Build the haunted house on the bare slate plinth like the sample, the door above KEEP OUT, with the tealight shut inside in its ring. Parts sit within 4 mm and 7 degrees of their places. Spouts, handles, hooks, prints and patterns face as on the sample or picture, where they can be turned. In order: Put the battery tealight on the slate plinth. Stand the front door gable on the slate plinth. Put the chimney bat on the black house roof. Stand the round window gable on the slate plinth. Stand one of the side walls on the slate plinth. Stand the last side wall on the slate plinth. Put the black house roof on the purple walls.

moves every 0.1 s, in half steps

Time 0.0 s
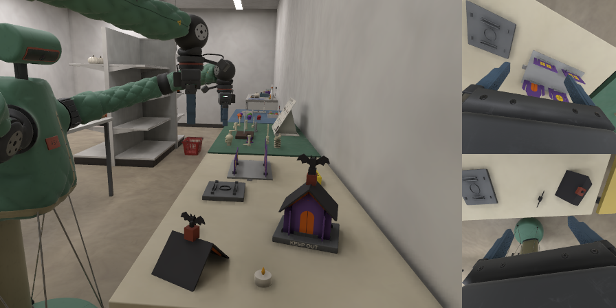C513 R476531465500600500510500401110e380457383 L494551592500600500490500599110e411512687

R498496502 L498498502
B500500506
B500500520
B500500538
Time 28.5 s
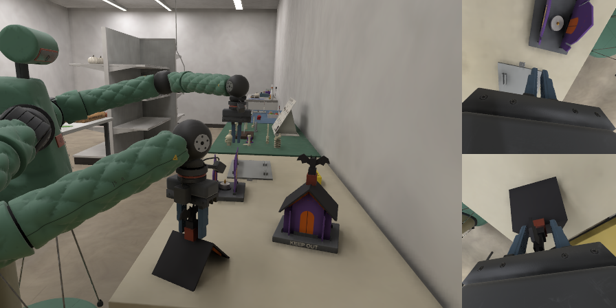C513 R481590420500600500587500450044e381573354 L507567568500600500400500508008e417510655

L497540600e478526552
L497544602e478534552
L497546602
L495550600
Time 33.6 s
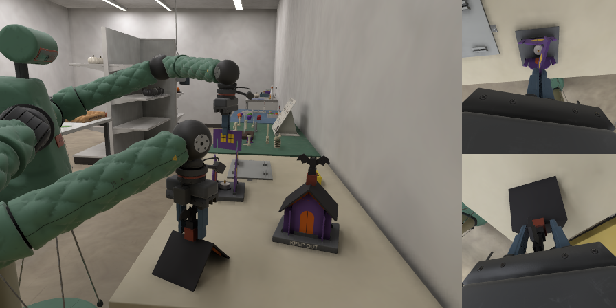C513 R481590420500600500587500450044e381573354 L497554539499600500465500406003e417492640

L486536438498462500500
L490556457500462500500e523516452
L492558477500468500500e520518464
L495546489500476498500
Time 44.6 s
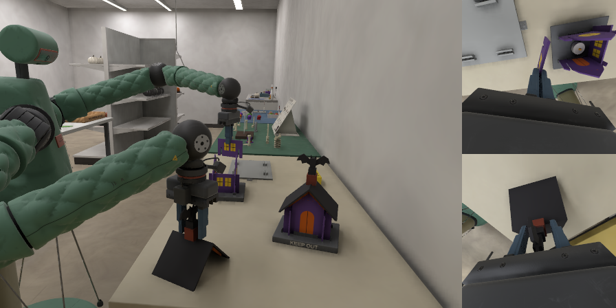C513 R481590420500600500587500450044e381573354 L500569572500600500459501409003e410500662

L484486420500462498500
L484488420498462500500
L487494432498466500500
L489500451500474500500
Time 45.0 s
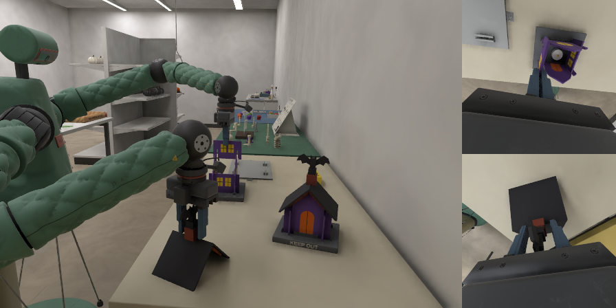C513 R481590420500600500587500450044e381573354 L497567556501600500484501401003e414496652

L493502471500484500500
L495500489
hold
hold
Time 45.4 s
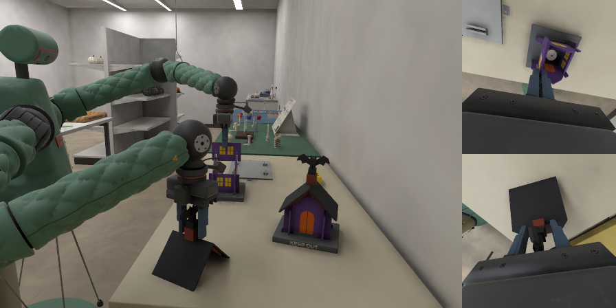C513 R481590420500600500587500450044e381573354 L497568553500600500492501400003e415496649

L498498502
L498506500
L500516502500498500500
L500532502e513520487
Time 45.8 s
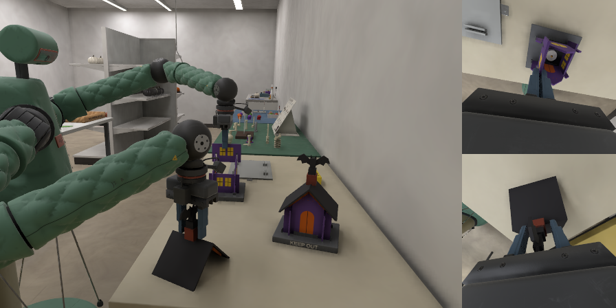C513 R481590420500600500587500450044e381573354 L497569552500600501491501400003e415497649

L498544502
L496548500
L498548502
L498538502
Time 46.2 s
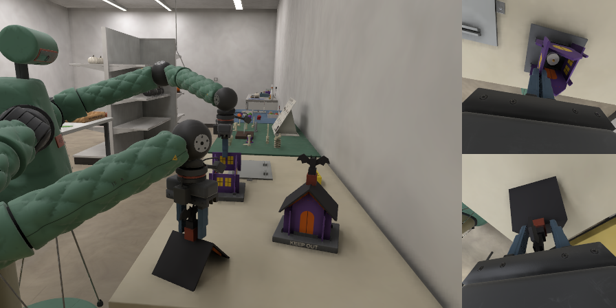C513 R481590420500600500587500450044e381573354 L497579553501600501492501400003e417500649

L498524502
L496510502
L496502502
hold
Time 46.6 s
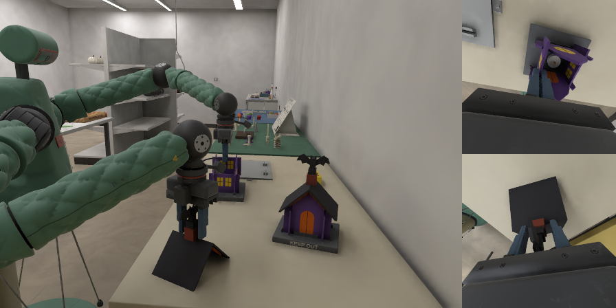C513 R481590420500600500587500450044e381573354 L497582553501600501492501400003e417502649

hold
L498508502
L498520502498500502500
L496532502
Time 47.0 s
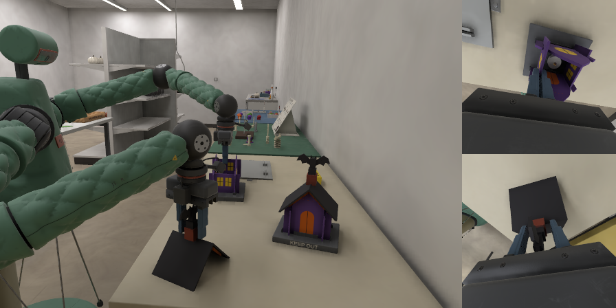C513 R481590420500600500587500450044e381573354 L497585553500600500492500400003e418503649

L496536502
L496536502
L496532500500500498500
L496528500501500494500
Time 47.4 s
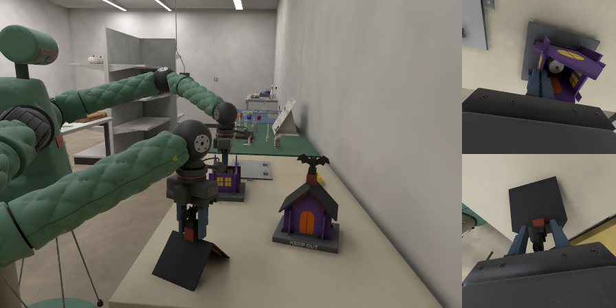C513 R481590420500600500587500450044e381573354 L497592553501600500492500400003e419507649

L494522501
L496514502
L494512501
hold
hold
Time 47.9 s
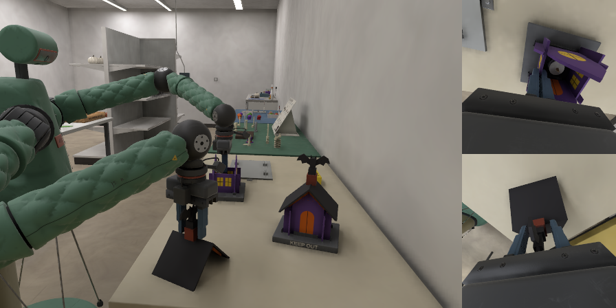C513 R481590420500600500587500450044e381573354 L497593553503600500492500400003e419507650

L498498502500500500500
hold
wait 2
L496496502
hold
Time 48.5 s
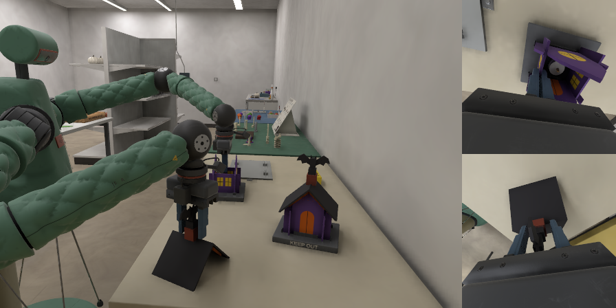C513 R481590420500600500587500450044e381573354 L497593553503600500493500400003e419507650

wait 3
L498496500500500500540
L498496500500500500540
L498496502500500500540
L498496502500500500540
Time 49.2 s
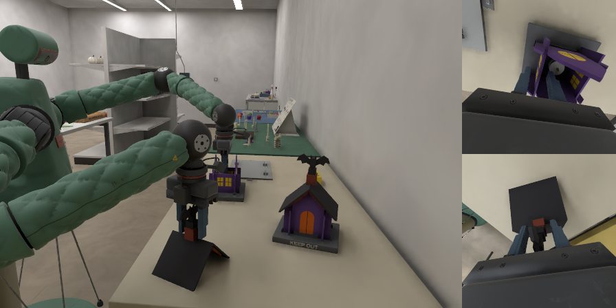C513 R481590420500600500587500450044e381573354 L497593553503600500493500400043e419507650

L498498502500500500540
L496498500500500500528
hold
hold
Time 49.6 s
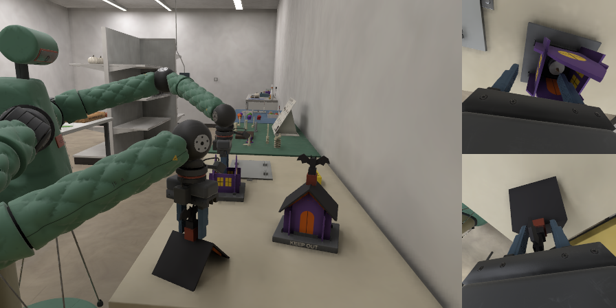C513 R481590420500600500587500450044e381573354 L497593553502600500493500400079e419507650

L498486502
L496468502498502500500
L494454495498502502500
L494454485500500504500
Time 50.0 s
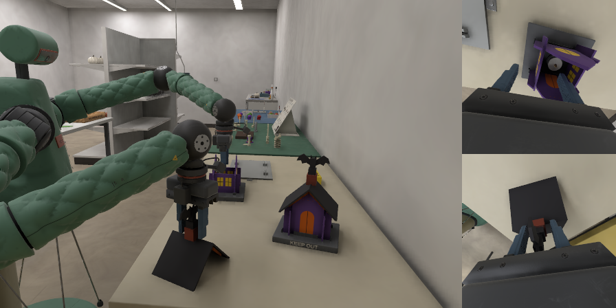C513 R481590420500600500587500450044e381573354 L497587552502600499492499400079e418505650

L493466469
L495484451500500502500
L495498451
L496508465
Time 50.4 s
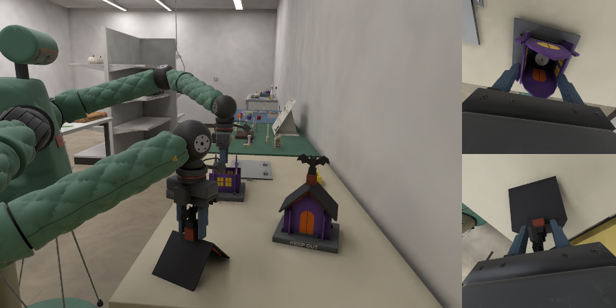C513 R481591420500600500587500450044e381573354 L496584543500600500492500400079e420504644

L496506485
hold
hold
hold
L498498500
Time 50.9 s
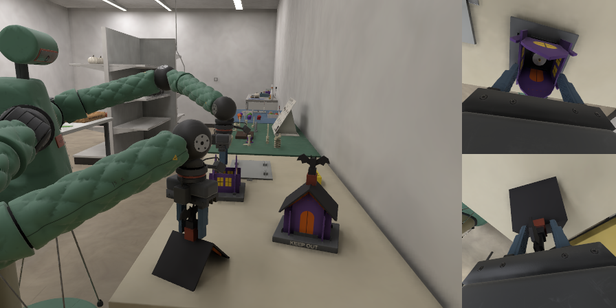C513 R481590420500600500587500450044e381573354 L496585542500600499492499400079e421504642

hold
hold
L498502502
L498506502
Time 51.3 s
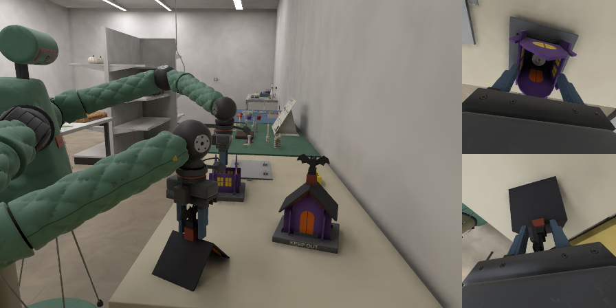C513 R481590420500600500587500450044e381573354 L496585542500600499492499400079e421505642

L496510502
L496510502
L498508502
L498508502
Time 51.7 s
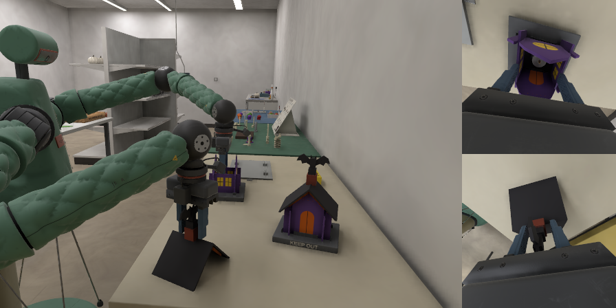C513 R481590420500600500587500450044e381573354 L496588542500600500492500400079e421506642

L498510500
hold
hold
R498498502500500500474
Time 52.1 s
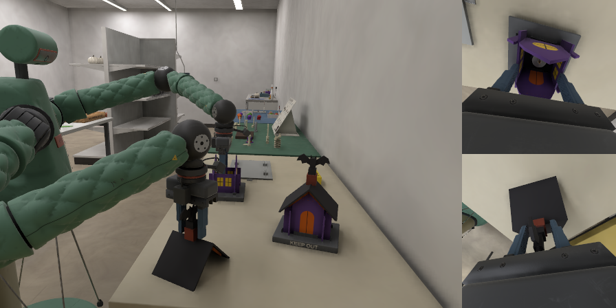C513 R481590420500600500587500450044e381573354 L496588542500600500492500400079e422506642

hold
L498510502
hold
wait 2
R500492504 L498506502
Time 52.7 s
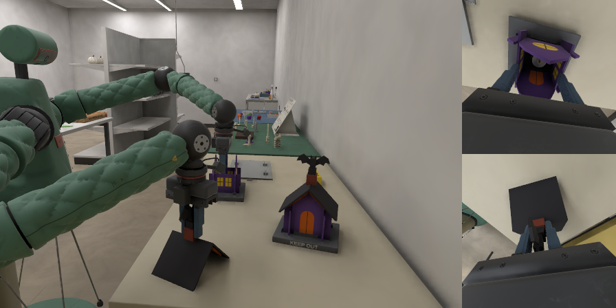C513 R481590420500600500587500450025e381573354 L496588542500600500492500400079e422506642

R500480516500498500490 L498488502
R504466535500496500500 L496462502
R507452563500492500500 L489426511
R509442587500490498500 L476404522e481458510
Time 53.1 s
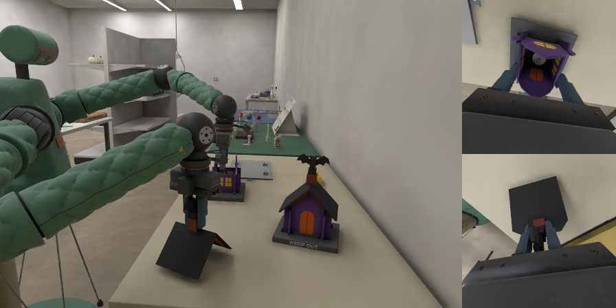C513 R483586427500600500588500452025e387568354 L496582542500600500492500400079e420503643

R510440600500490498500 L453410543e468454533
R511444604500490500500 L435430560e458462554
R515448606500490500500 L424450572
R515452604500490500500 L422462576
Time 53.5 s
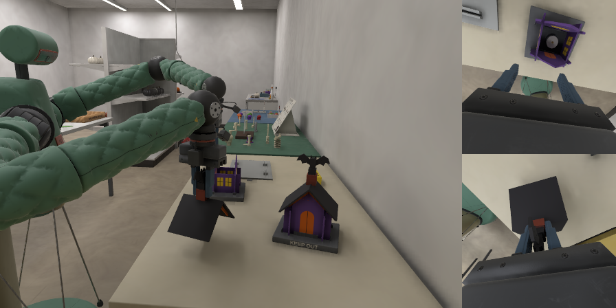C513 R485575447500600499591499459025e402548358 L484567553501600499492499400079e410493655

R515452602502488500500 L419470578
R515452604502488500500 L417472578
R513452606502490500500e575394556 L417474578
R511454604500490498500e572404562 L420476576
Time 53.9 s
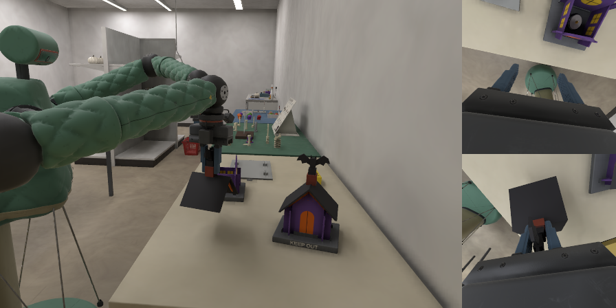C513 R489566468500600499594500466025e416527367 L468562569501600499492499400079e396489673

R513454602500490498500e571412568 L433478563
R515454604500490500500 L449484547
R515456604502490500500 L473492523
R515458604502488500500
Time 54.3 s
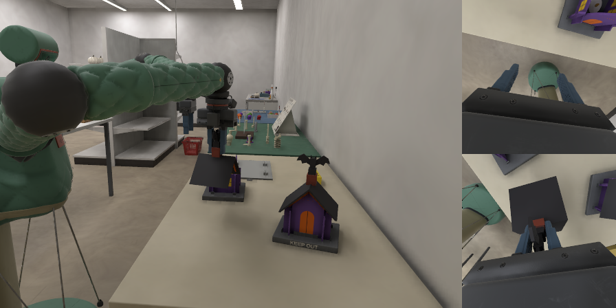C513 R492558487500600499596500472025e429509381 L458559578501600499492499400079e386488683

R515458606502488498500
R515462608500490498500e563436593
R515464610500490498500
R513468610500490500500 L496496502
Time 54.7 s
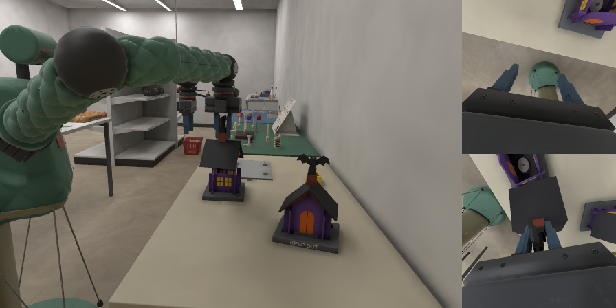C513 R496550511500600500598500480025e440495398 L458559579500600499492499400079e386488682

R512476612500490500500
R515486610500490500500e556466602
R515506606502488500500e558482603
R514528598502490500500e554496594
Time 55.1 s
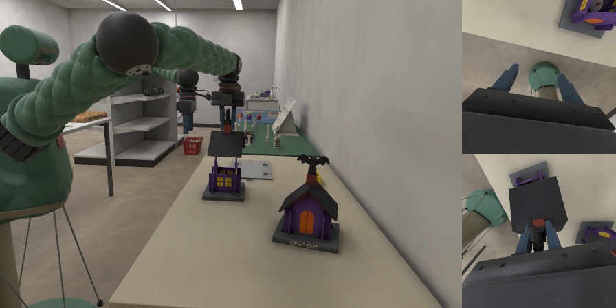C513 R499548531500600499599500487025e450486418 L458559579500600499492499400079e387488682

R507542567500492498500
R503544532500494498500
R497526508
R496510500
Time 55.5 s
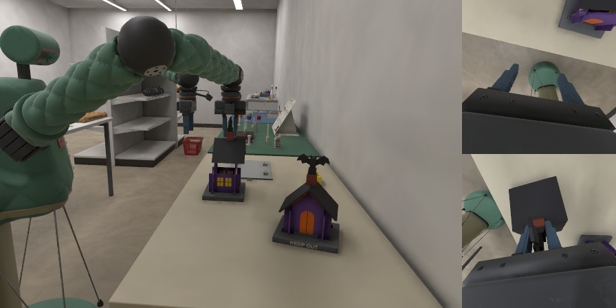C513 R501557543500600500600500492025e454486426 L458559579500600499492499400079e387488682

hold
hold
hold
hold
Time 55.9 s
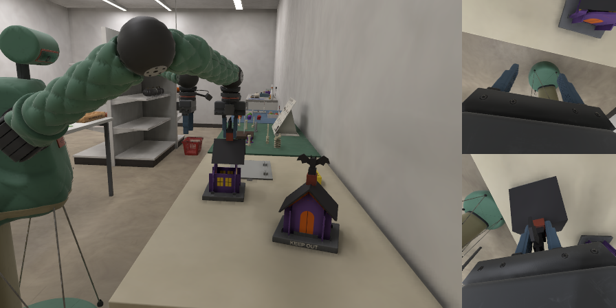C513 R501557543500600500600500492025e455486426 L458559579500600499492499400079e386488682

R486514495
R475530491
R479542492
R488540497
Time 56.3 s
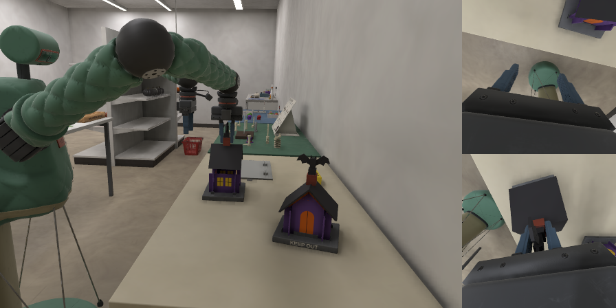C513 R498562542500600500600500492025e454488424 L458559579500600499492499400079e387488682

R496534500e519526512
R498524502500498500500e517522510
R496516502
R494508501
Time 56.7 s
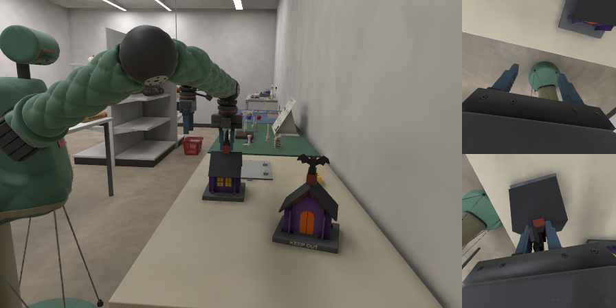C513 R498569541500600500600500493025e456491424 L458559579500600499492499400079e387488682

R494506501
R496504502
hold
hold
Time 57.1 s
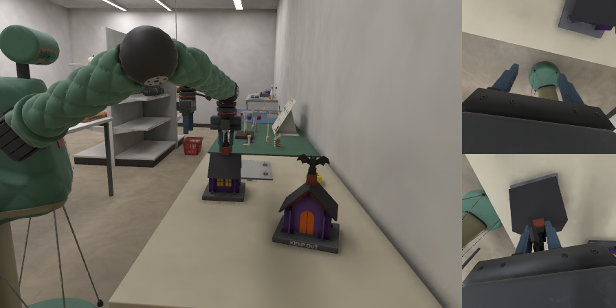C513 R498570542500600500600500493025e456491424 L458559579500600499492499400079e387488682

R498496502
hold
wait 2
R496498500500500500521
hold
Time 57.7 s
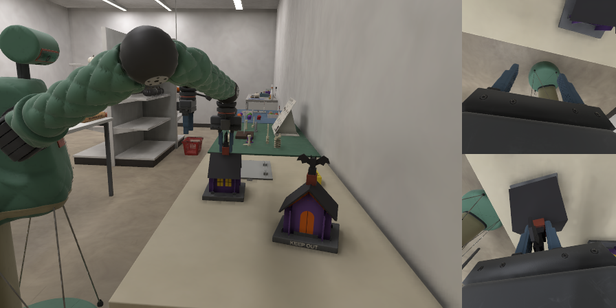C513 R498570542500600500600500493025e456491424 L458559579500600499492499400079e387488682

hold
R498496502
hold
R498480502
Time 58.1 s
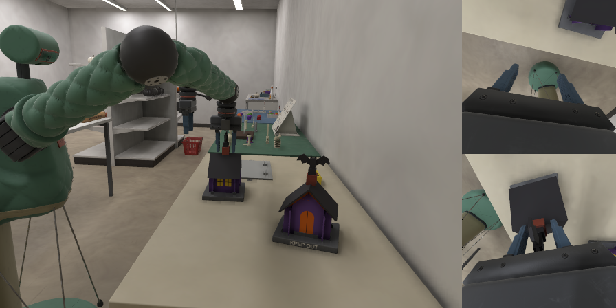C513 R498570542500600500600500493046e456491424 L458559579500600499492499400079e387488682

R498458500
R496426498
R495404493e488476501
R495398473e482484484
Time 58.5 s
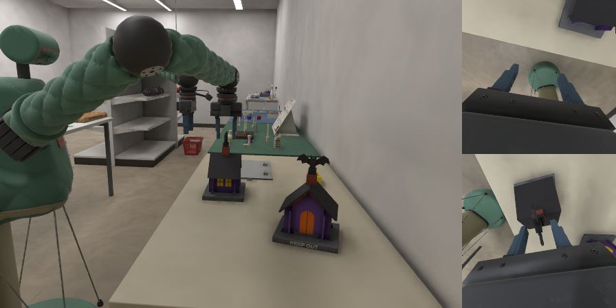C513 R498555540500600500600500493046e453487423 L458559579500600499492499400079e387488682

R496412445e476496461
R497444415e470512439
R497480399e468530426
R495512395e470546424
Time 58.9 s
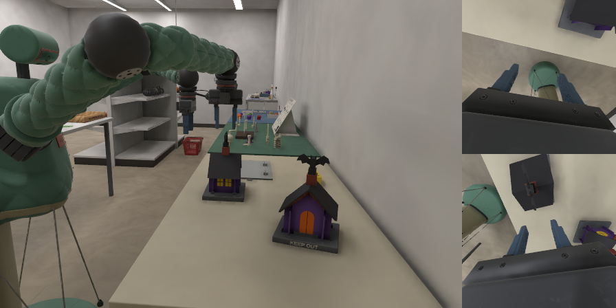C513 R497546525500600500600500493046e446488409 L458559579500600499492499400079e387488682

R494530401e471550429
R496540425e482546446
R494542457
R496528483
